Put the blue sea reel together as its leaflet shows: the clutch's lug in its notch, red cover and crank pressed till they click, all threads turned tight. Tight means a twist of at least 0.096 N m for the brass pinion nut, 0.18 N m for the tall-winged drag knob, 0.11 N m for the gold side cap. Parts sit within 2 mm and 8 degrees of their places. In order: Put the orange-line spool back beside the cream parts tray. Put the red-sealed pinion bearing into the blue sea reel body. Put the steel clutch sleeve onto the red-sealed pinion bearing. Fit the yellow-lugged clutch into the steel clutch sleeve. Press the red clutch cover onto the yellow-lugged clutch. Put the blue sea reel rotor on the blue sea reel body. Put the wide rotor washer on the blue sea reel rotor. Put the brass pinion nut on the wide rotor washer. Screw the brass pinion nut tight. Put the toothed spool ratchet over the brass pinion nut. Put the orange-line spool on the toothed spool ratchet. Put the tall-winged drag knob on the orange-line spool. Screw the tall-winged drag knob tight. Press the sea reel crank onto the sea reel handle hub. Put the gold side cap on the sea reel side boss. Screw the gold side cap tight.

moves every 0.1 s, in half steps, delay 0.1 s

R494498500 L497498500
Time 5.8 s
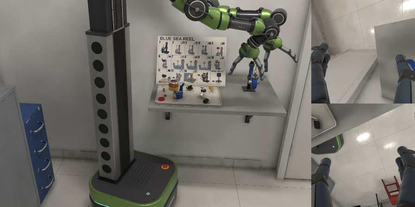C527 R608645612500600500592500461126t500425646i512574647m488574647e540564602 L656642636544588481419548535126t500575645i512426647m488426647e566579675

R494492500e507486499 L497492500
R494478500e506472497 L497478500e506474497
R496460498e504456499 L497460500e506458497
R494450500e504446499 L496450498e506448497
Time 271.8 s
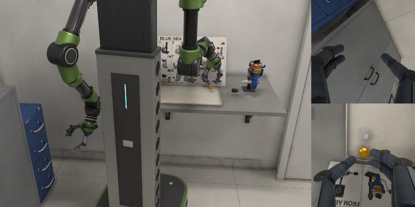C527 R584691696500600500401500488027t500477645i512522647m488522647e540634612 L393735609430571496553547429072t500545645i512456646m488456646e401611588

R500536497
R501528499
R500520500
R500510500
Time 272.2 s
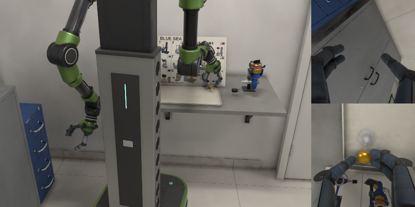C527 R584696696500600500401500488027t500477645i512522647m488522647e540634612 L393735609430571496553547429072t500545645i512456646m488456646e401611588

hold
hold
hold
Rt500504500i500495500m500495500
hold
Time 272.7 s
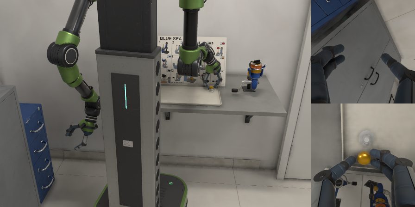C527 R584697696500600500401500488024t500479645i512520647m488520647e540634612 L393735609430571496552547429072t500545645i512456646m488456646e401611588

Rt500504500i500495500m500495500
Rt500504500i500496500m500495500
Rt500502499i500499499m500498499
Rt500505498i500496498m500496498
Rt500507497i500495498m500495498
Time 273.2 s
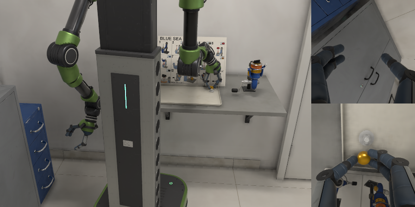C527 R584697696500600500401500488019t500481645i512517647m488517647e540634612 L393735609430571496553547429072t500545645i512456646m488456646e401611588

hold
R500496500
R500488500i500495498m500494498
R499476499500498503500
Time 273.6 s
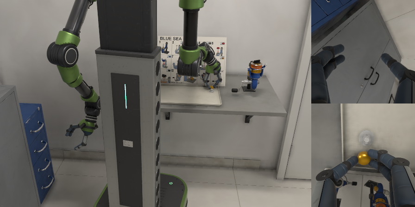C527 R584696696500600500401500488017t500482644i512517646m488517646e540634612 L393735609430571496553547429072t500545645i512456646m488456646e401611588

R497466494501498507500
R488460484503498519500
R473458465508498533500
R457462447513496550500
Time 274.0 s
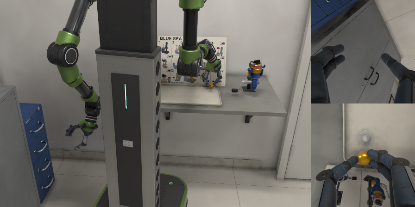C527 R583691694494600501401494487017t500482644i512516646m488517646e539634610 L393735609430571496552547429072t500545645i512456646m488456646e401611588

R445472434517494566500
R439480428518492576500
R439486428519490580500
R442490431519490583500
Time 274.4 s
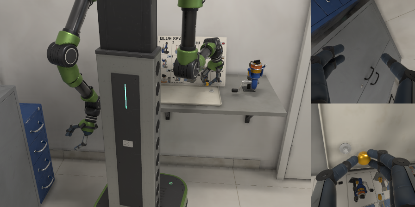C527 R573686684458590509410460482017t500482644i512516646m488517646e534633603 L393735609430571496552547429072t500545645i512456646m488456646e401611588

R443494432519492583500
R443494432516492583500
R442496431516492583500
R442494431515492581500
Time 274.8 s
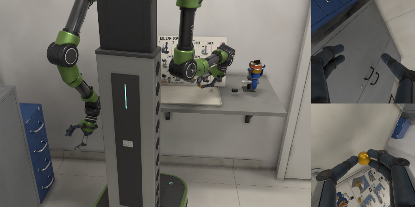C527 R562685672421559513439425473017t500482644i512516646m488517646e531633604 L393735609430571496553547429072t500545645i512456646m488456646e401611588

R442492431514492577500
R446486433511492568500
R453482437509494560500
R463478447507496546500
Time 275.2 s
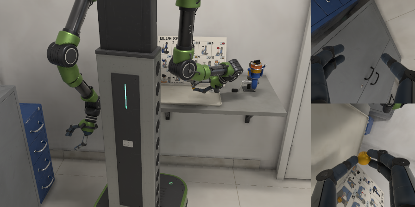C527 R552682660403519512477409465017t500482644i512516646m488517646e531633606 L393735609430571496552547429072t500545645i512456646m488456646e401611588

R475478461504496531500
R487482474502496520500
hold
R499494496
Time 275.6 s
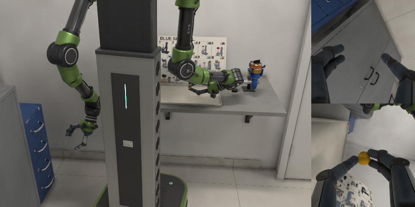C527 R548678653401501511495407463017t500482644i512516646m488517646e530633606 L393735609430572496553547429072t500545645i512456646m488456646e401611588

R500498500
hold
hold
B500498500
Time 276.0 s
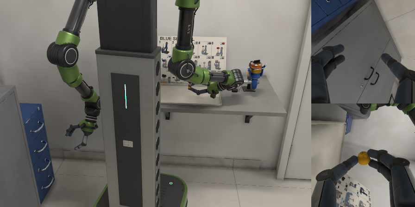C527 R548678653401500510496407463017t500482644i512516646m488517646e530633606 L393735609430571496552547429072t500545645i512456646m488456646e401611588

B499492500
B498483500
B497474500
B497465500
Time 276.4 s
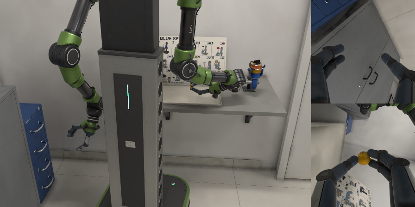C527 R554678651400500510496407463017t500482644i512516646m488517646e536633603 L399735607430572496553547429072t500545645i512456646m488456646e407611585

B496458500
B495451500
B494445500
B494440501
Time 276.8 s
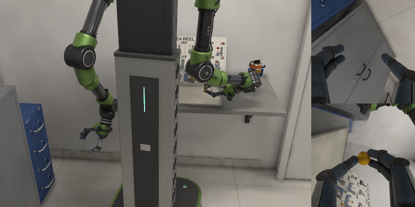C527 R574678643400500510496407463017t500482644i512516646m488517646e556633596 L419735599430572496553547429072t500545645i512456646m488456646e427611578

B494437501
B493434500
B493432500
B493432500
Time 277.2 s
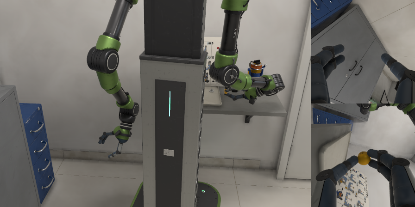C527 R601678633400500510496407463017t500482644i512516646m488517646e583633585 L446735588430572496553547429072t500545645i512456646m488456646e454611567

B493433500
B494435500
B494438500
B494443500
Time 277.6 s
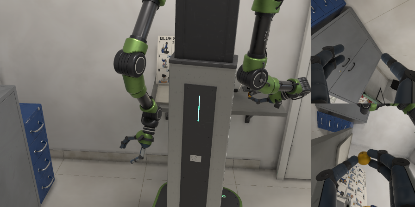C527 R628678622400500510497407463017t500482644i512516646m488517646e610633575 L473735578430571496553547429072t500545645i512456646m488456646e481611557

B495448501
B496454501
B496462500
B497470500
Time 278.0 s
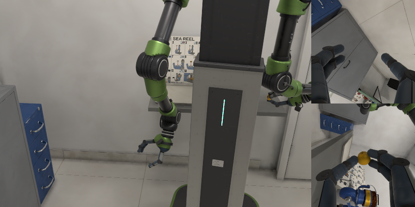C527 R648678615400500510497407463017t500482644i512516646m488517646e629633568 L492735570430571496553548429072t500545645i512456646m488456646e500611549

B498479500
B498487500
hold
hold
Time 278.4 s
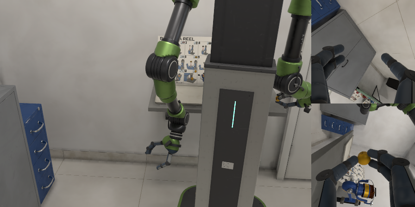C527 R653678612400500510497407463017t500482644i512516646m488517646e635633565 L498735568430571496553548429072t500545645i512456646m488456646e506611547

hold
hold
hold
hold
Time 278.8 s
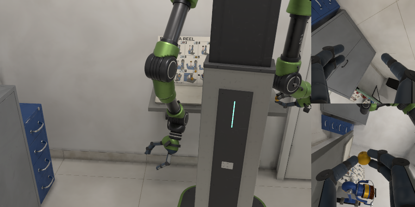C527 R653678613400500510496407463017t500482644i512516646m488517646e635633565 L497735568430572496553547429072t500545645i512456646m488456646e506611547

R504500516
R504500534
R508500556
R512500576
